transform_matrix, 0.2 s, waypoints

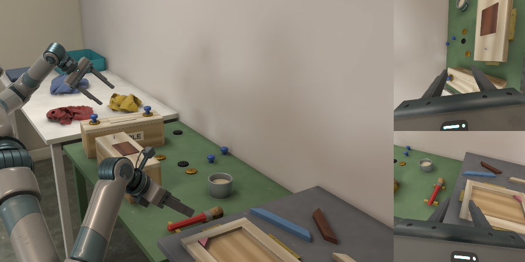R 467 -497 202, 74 5 -67, 8 -100 1, 60. L 576 316 306, 66 -25 -71, -75 -17 -64, 75. Base. Camera -118 -1533 912, 49 79 -37, 85 -53 -2
right matrix: 0.666 0.076 0.742 0.467 0.055 -0.997 0.053 -0.497 0.744 0.006 -0.668 0.202; gripper: 0.060
left matrix: -0.043 -0.748 0.663 0.576 -0.953 -0.167 -0.251 0.316 0.298 -0.643 -0.706 0.306; gripper: 0.075
base: 0.000 0.000 0.000

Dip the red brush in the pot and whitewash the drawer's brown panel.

left matrix: -0.043 -0.747 0.663 0.576 -0.953 -0.167 -0.251 0.317 0.298 -0.643 -0.705 0.306
base: 0.019 0.057 -0.030
